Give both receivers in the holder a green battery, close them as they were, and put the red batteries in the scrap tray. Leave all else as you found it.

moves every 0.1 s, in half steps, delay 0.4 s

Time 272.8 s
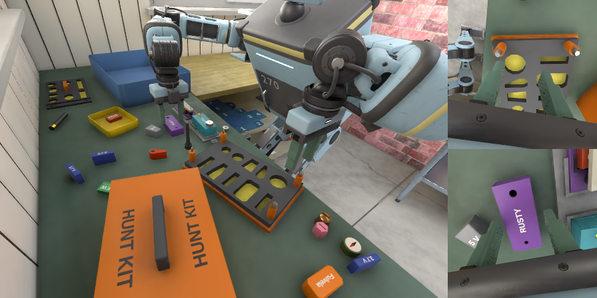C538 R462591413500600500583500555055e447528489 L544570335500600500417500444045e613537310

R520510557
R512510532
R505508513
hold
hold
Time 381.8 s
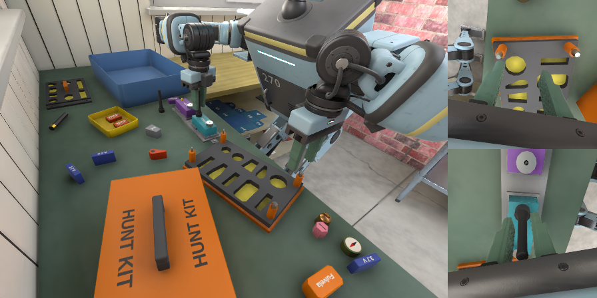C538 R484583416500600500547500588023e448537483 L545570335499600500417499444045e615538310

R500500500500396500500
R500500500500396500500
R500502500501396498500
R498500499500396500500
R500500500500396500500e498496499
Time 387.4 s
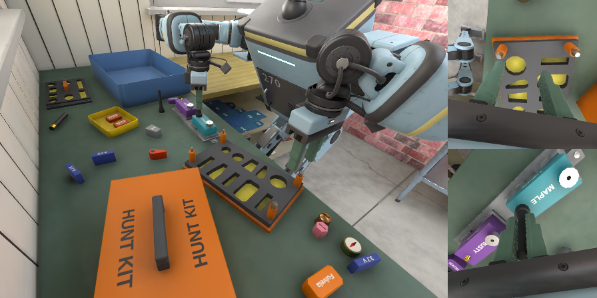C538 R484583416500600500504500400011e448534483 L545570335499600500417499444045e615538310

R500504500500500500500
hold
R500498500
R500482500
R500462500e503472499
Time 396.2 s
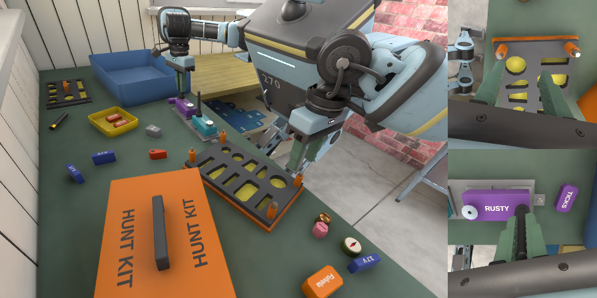C538 R464581445500600500442500582010e450539520 L545570335499600500417499444045e615538310

R500506500500604500500
R497506501500604500500
R497506501500602500500e501494503
R499504502500602500500
R499506502500604500500
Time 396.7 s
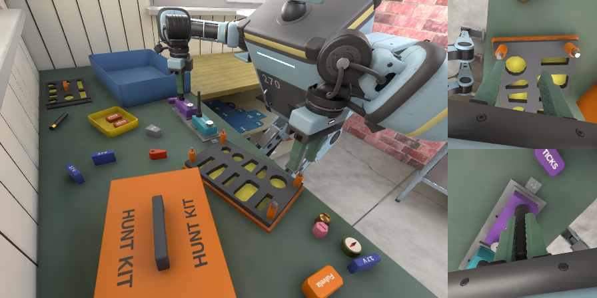C538 R464583445500600500536500593010e450539520 L545570335499600500417499444045e615538310

R499506502501604498500
R499506502501602498500e500496504
R499506502500602500500
R499506502500604500500
R499506502501604498500
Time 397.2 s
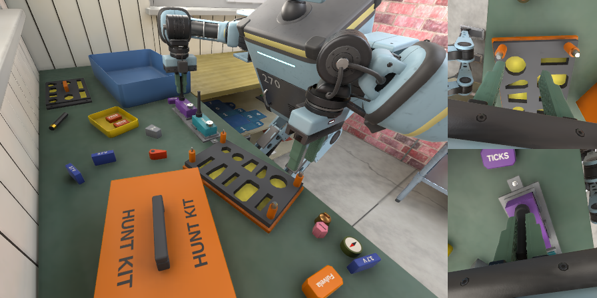C538 R464583445500600500597500523010e450538520 L545570334499600500417499444045e615538310

R499506502501602498500e501496498
R499506502500602500500
R499506502500602500500
R499506502501604498500
R500506500501604498500e500492504
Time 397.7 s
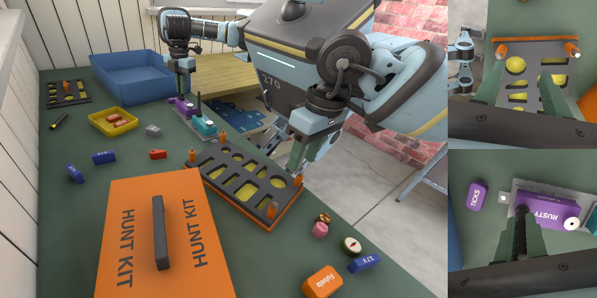C538 R464583445501600500573499432010e450537520 L545570334499600500417499444045e615538310

R500506500500602500500
R500506500500602500500
R499504502500604500500
R499504502500604500500
R500506500498596499500e502494501
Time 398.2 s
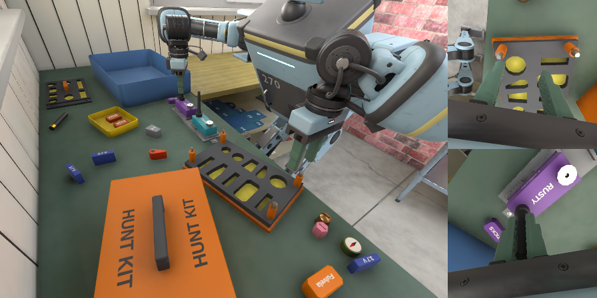C538 R464583445500600500485500401010e450535520 L545570335499600500417499444045e615538310

R500504500500558500500
R500504500500520500500
hold
hold
R500504500500500500512
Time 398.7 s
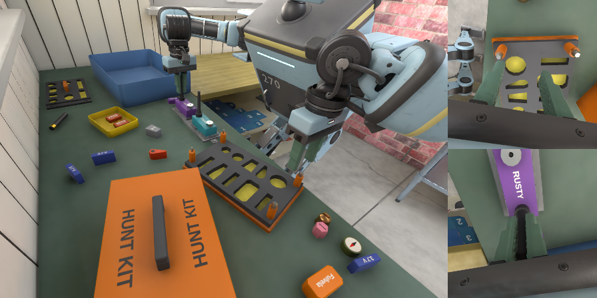C538 R464583445500600500413500451010e450534520 L545570335499600500417499444045e615538310

hold
R498502499
hold
R500500500498492499500
R500500500498456499500
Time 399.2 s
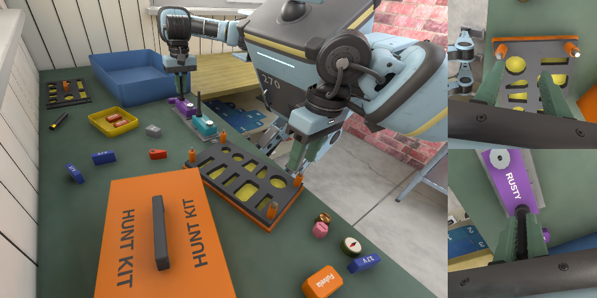C538 R464583445500600500411501455022e450535520 L545570335499600500417499444045e615538310

R500500500500418500500
R500500500500400500500
R500500500500398500500e500500500
R500500500500398500500
R500500500500396500500
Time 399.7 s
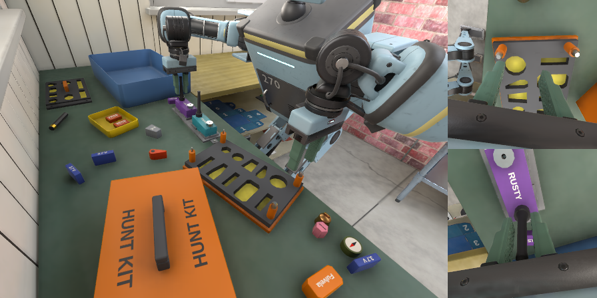C538 R464583445501600499424500435022e450536520 L545570335499600500417499444045e615538310

R500500500500396500500
R500500500499398502500e500500500
R500500500499398502500
R500500500500396500500
R500500500500396500500
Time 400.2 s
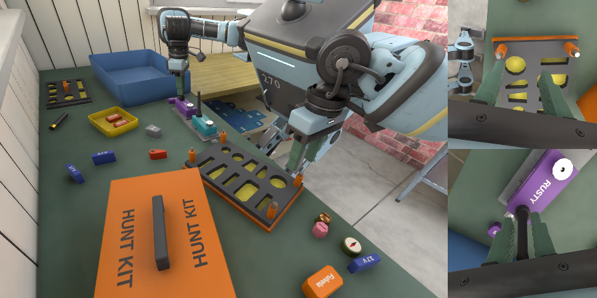C538 R464583445501600500511500401022e450537520 L545570335499600500417499444045e615538310

R500500500500398500500e500498500
R500500500500398500500
R500500500500396500500
R500500500500396500500
R500500500499398502500e500498500
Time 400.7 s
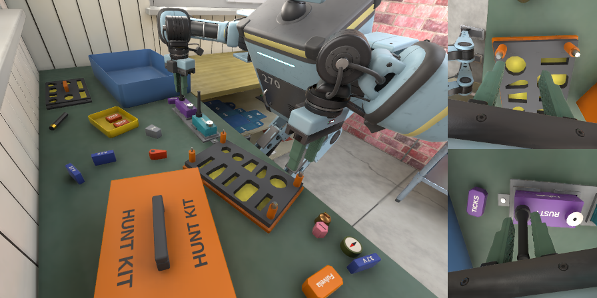C538 R464583445501600500589499454022e450537520 L545570335499600500417499444045e615538310

R500500500499398502500
R500500500500396500500
R500500500500396500500
R500500500500398500500e500498500
R500500500500398500500
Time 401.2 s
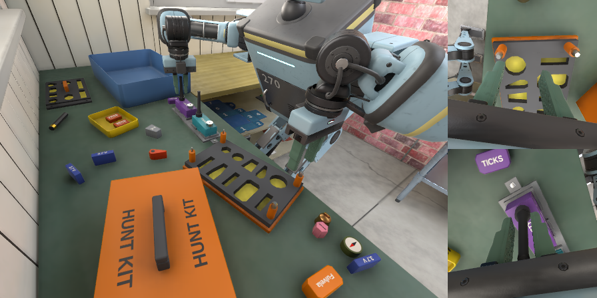C538 R464583445501600500588500548022e450538520 L545570335499600500417499444045e615538310

R500500500500396500500
R500500500500396500500
R500500500500398500500
R500500500498398499500e500502504
R500500500498396499500
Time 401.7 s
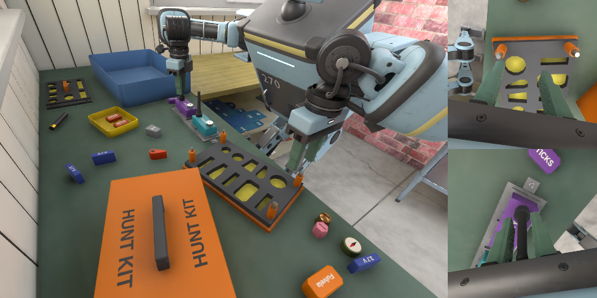C538 R464583445501600500508500600022e450539520 L545570335499600500417499444045e615538310

R500500500499396502500
R500500500499398502500e500498500
R500500500500398500500
R500500500500404500500
R500500500500440500500
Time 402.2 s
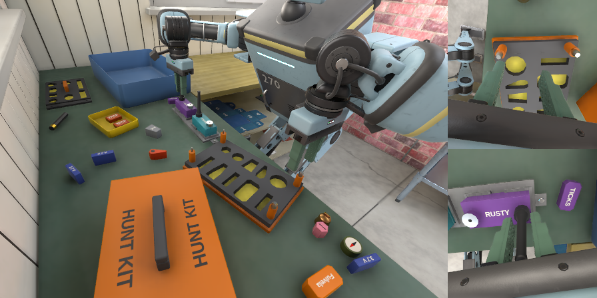C538 R464583445501600500421501562022e450541519 L545570335499600500417499444045e615538310

R500500500500480500500
hold
R500500500500500500500
hold
R500500500500500500478
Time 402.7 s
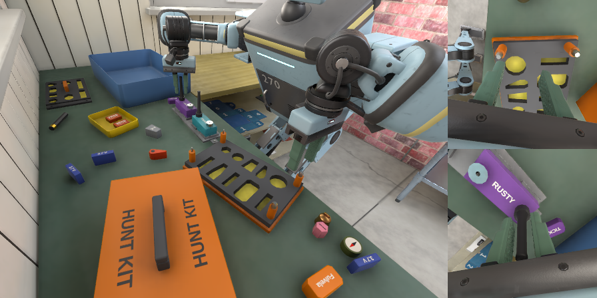C538 R464583445501600500400501491022e450541519 L545570335499600500417499444045e615538310

hold
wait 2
R500500500500508500500
R500500500500544500500
R500502500500582500500e500496504
R500500500500600500500
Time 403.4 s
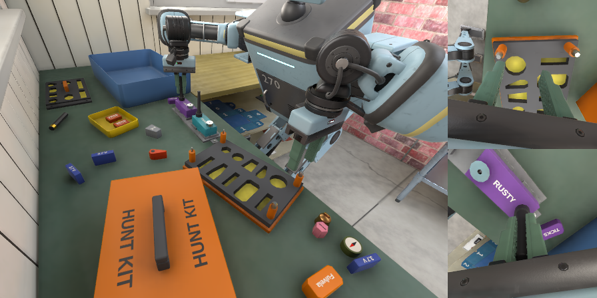C538 R464583445501600500400501491011e450541519 L545570335499600500417499444045e615538310

R500500500500604500500
R498500499500604500500e500494500
R498500499500604500500
R498502499500604500500
R497502501500604500500e501496503
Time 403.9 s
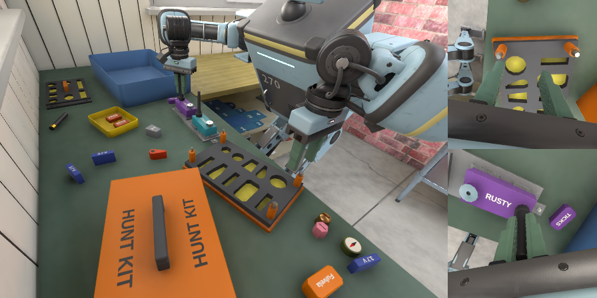C538 R464583445501600500414500551010e450540520 L545570335499600500417499444045e615538310

R497502501500602500500
R499502502500604500500
R499502502502604501500
R499502502502604501500e500490500
R497502501502604501500
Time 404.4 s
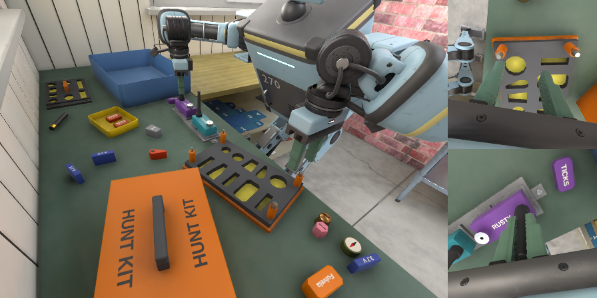C538 R464583445501600500495500600010e450539520 L545570334499600500417499444045e615538310

R497502501500604500500
R499502502500602500500
R499502502500602500500
R499502502503604499500e499494502
R499502502503604499500
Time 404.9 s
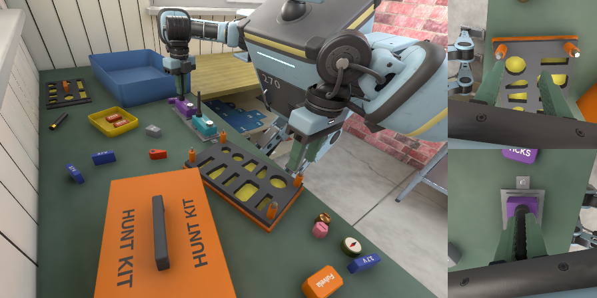C538 R464583445501600500581500559010e450538520 L545570334499600500417499444045e615538310

R499502502500604500500
R499500502500604500500e501492503
R499502502501604498500
R500502500500604500500
R500502500502604501500
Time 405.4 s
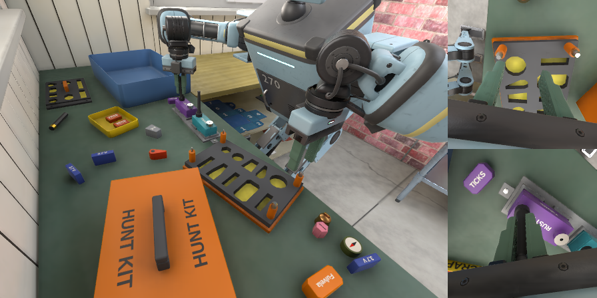C538 R464583445501600500594499466010e450538520 L545570334499600500417499444045e615538310

R500502500500604500500e500494500
R499500502500604500500
R500500500500602500500
R500500500500602500500
R500500500500604500500e500494504
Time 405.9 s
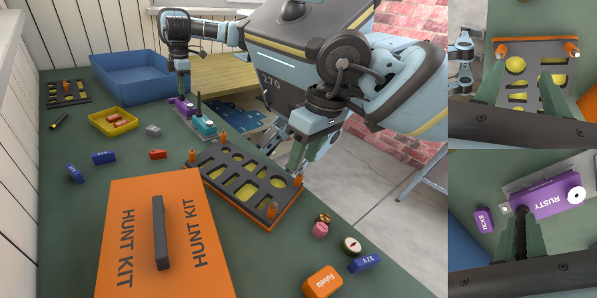C538 R464584445501600500523500403010e450536520 L545570335499600500417499444045e615538310

R500500500500604500500
R500500500500596500500
R500500500500560500500
hold
R500500500500504500500
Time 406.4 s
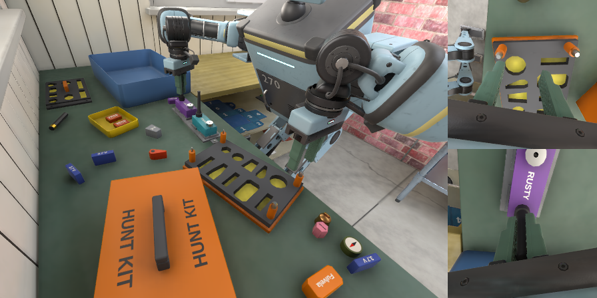C538 R464584445501600500431500427010e450536520 L545570335499600500417499444045e615538310

hold
hold
R500500500500498500512
hold
R500500500500500500500
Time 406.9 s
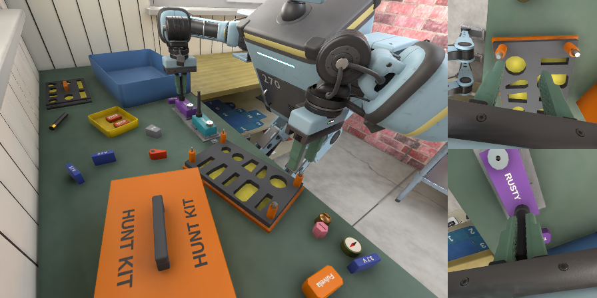C538 R464584445501600500410501457010e450536520 L545570335499600500417499444045e615538310

hold
R500500500500494500500
R500500500500456500500e500498500
R500500500500416500500
R500500500500400500500
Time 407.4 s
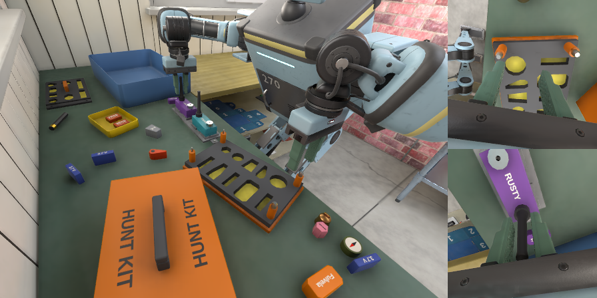C538 R464584445501600500410500456022e450536520 L545570335499600500417499444045e615538310

R500500500500398500500e500500500
R500500500500398500500
R500500500500398500500
R500500500500396500500
R500500500500396500500e500500500
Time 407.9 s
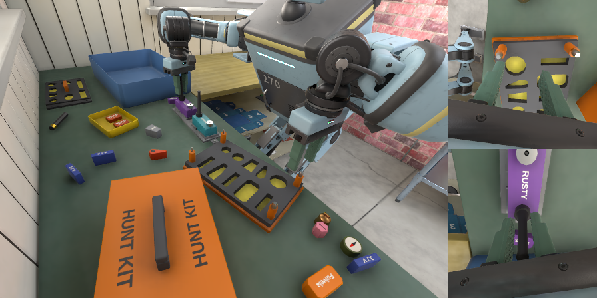C538 R464584445501600500452500412022e450536520 L545570335499600500417499444045e615538310

R500500500500398500500
R500500500500398500500
R500500500500398500500
R500500500500396500500e499500502
R500500500500396500500
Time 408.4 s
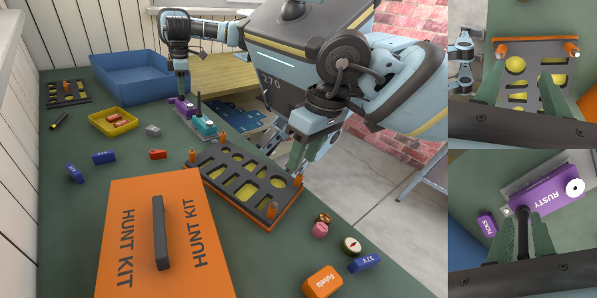C538 R464584445501600500546500411022e450537520 L545570335499600500417499444045e615538310

R500498500500398500500
R500500500500398500500e500500500
R500500500500396500500
R500500500499396502500
R501500498500398500500
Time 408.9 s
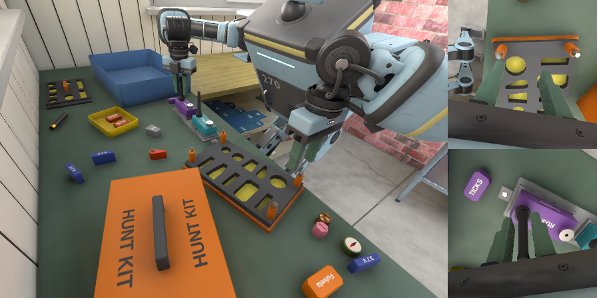C538 R464583445501600500599499489022e450538520 L545570335499600500417499444045e615538310

R500500500500398500500e500498500
R500500500500396500500
R500500500500396500500
R500500500498398499500
R500500500498398499500e501498503
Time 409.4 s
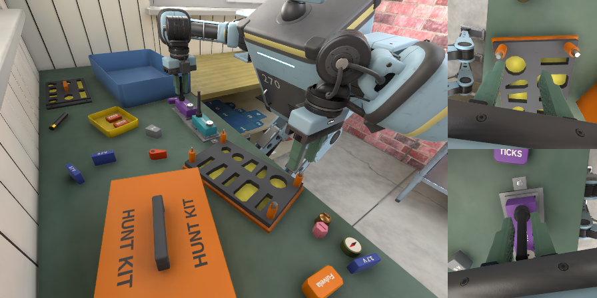C538 R464583445501600500564499577022e450539520 L545570335499600500417499444045e615538310

R500498500499398502500
R498498499499398502500
R500500500500396500500
R500500500500396500500
R500500500500404500500e500498500
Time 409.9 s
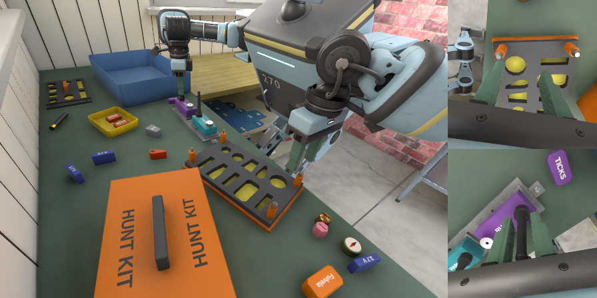C538 R464583445501600500472500596022e450539520 L545570335499600500417499444045e615538310

R500500500500440500500
R500500500
hold
hold
R500500500500500500478
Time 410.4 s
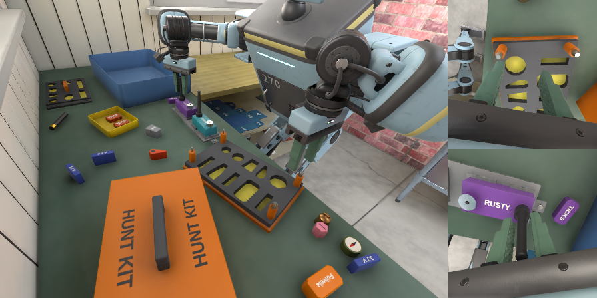C538 R464583445501600500407501536022e450540520 L545570335499600500417499444045e615538310

hold
hold
hold
R500500500500524500500
R500500500500564500500
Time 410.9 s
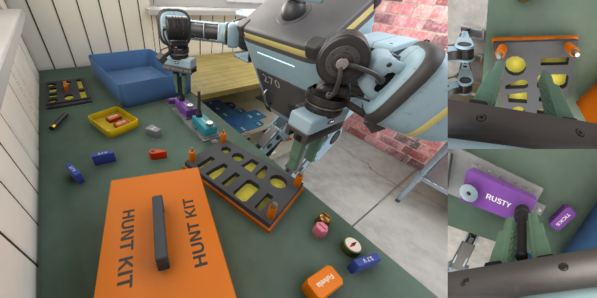C538 R464583445501600500405501532011e450540519 L545570335499600500417499444045e615538310

R500500500500592500500
R500502500500600500500e500494500
R500502500500600500500
R500502500500600500500
R500502500500602500500
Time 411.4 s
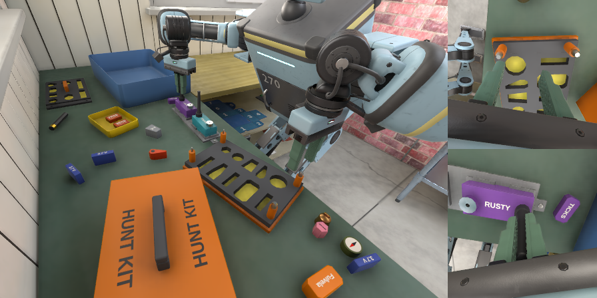C538 R464583445501600500427500568010e450540519 L545570335499600500417499444045e615538310

R500502500500602500500e500492504
R500502500500600500500
R500502500500600500500
R500502500500602500500
R500502500500602500500
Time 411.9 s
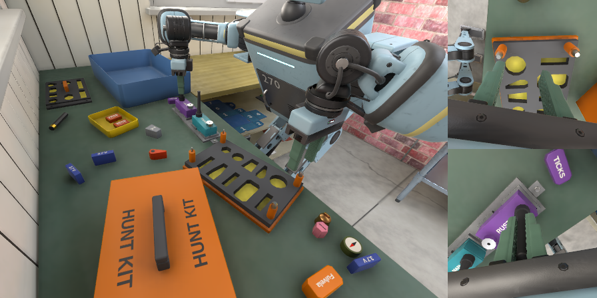C538 R464583445500600500514500599010e450539520 L545570335499600500417499444045e615538310

R500502500500602500500e500496500
R500504500500600500500
R500504500498600499500
R500504500498602499500e502494501
R500504500501602498500
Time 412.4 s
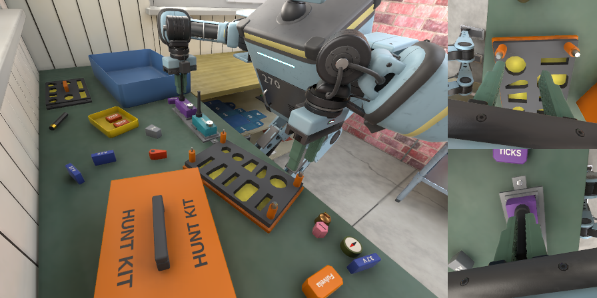C538 R464583445500600500589500545010e450538520 L545570335499600500417499444045e615538310

R500504500501600498500
R500504500500600500500
R500504500500602500500e500494504
R500504500500602500500
R500504500500602500500
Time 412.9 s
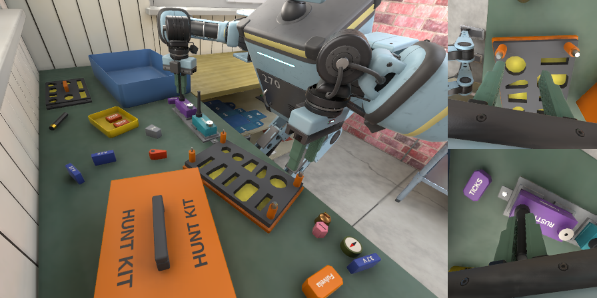C538 R464583445501600500588500453010e450537520 L545570335499600500417499444045e615538310

R500506500498600499500
R500506500500600500500
R500506500500596500500e500494504
R500506500498584499500
R500506500500568500500
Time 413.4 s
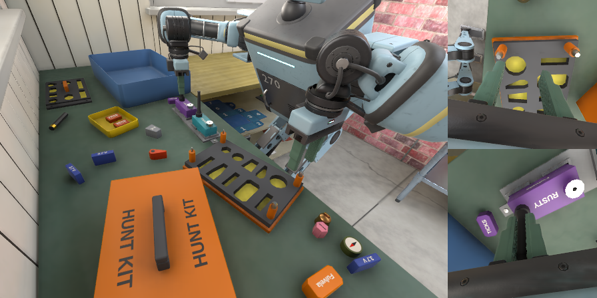C538 R464583445501600500511500401010e450537520 L545570335499600500417499444045e615538310

R500506500500556500500
R500506500500538500500
hold
R500506500498504499500
hold
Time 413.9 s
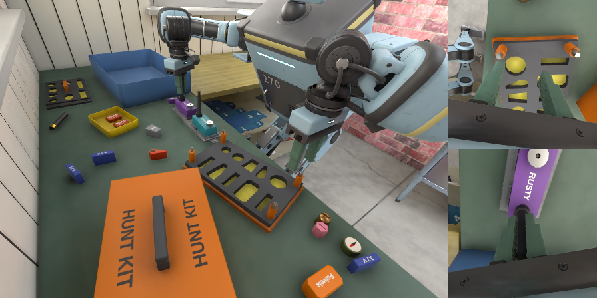C538 R464583445500600500442500419010e450536520 L545570335499600500417499444045e615538310

hold
R500506500500500500540
R500506500500500500540
R498506499498500499540
R500500500498500499533
hold
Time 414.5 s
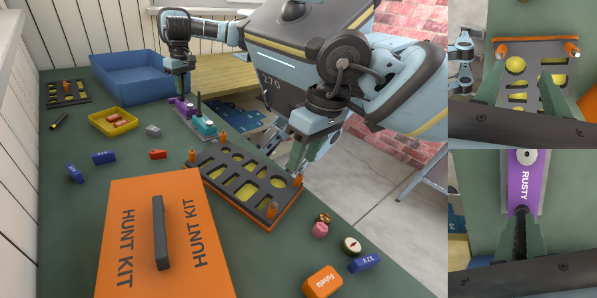C538 R464583445500600500436500423010e450536520 L545570335499600500417499444045e615538310

hold
R498492499
R498478499
R500456500
R502430501
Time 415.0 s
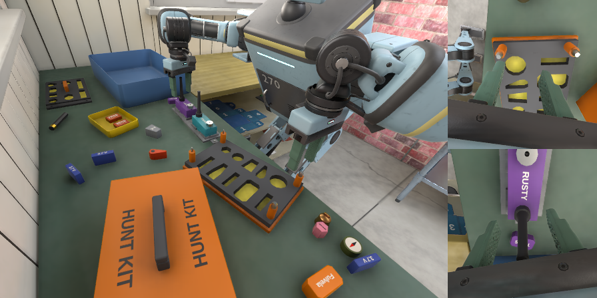C538 R464584445501600500436500423060e450536520 L545570335499600500417499444045e615538310

R500422504500498500500e502462496
R497430507500492500500e504466500
R491446520500474500500e508476512
R485460539502448501500
R478466554500430500500
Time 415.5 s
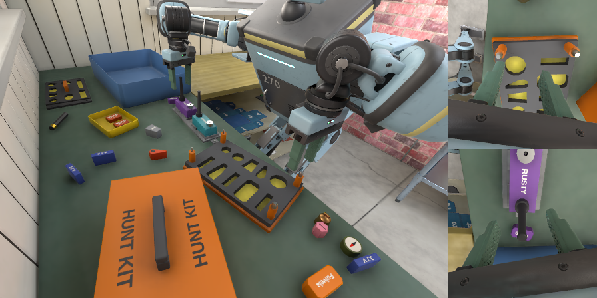C538 R464572445501600499436500423060e450530520 L545570335499600500417499444045e615538310

R478472560500420500500
R479476558500422500500
R480480550502434501500
R485486539502454501500
R489494530500474500500
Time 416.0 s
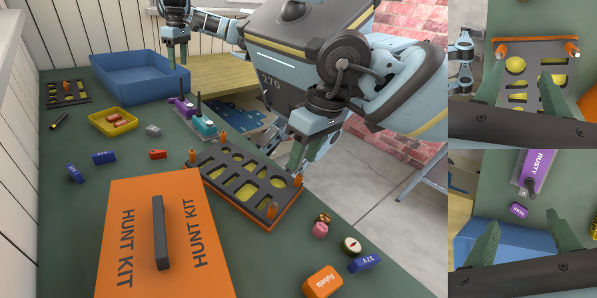C538 R460559455501600499474499403060e454528529 L545570335499600500417499444045e615538310

R492498518500488500500
R497500507
hold
hold
hold
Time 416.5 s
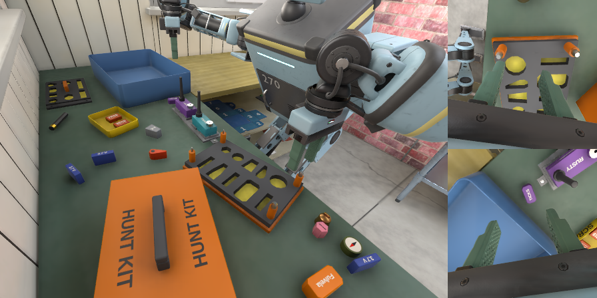C538 R456555466501600499520499402060e458530538 L545570335499600500417499444045e615538310

hold
hold
hold
hold
hold
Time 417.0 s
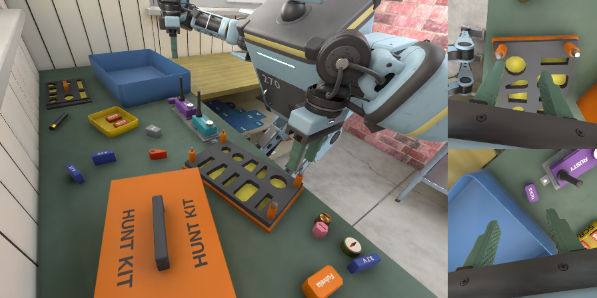C538 R456555466501600500521500402060e458530538 L545570335499600500417499444045e615538310

hold
hold
hold
hold
hold
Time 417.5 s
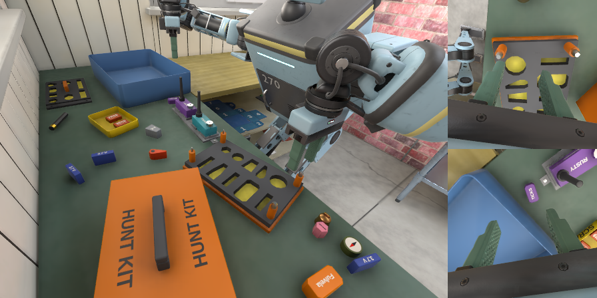C538 R456555466501600500521500402060e457530537 L545570335499600500417499444045e615538310

done
